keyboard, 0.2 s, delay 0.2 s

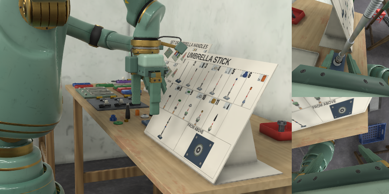R 0 191 879, 0 100 0, 36 0 -93, 110. L 44 232 1267, 27 68 -68, -93 0 -36, 41. Base. Camera 353, 0 19 98, 100 -1 0

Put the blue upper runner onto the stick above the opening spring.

L> a24 w24
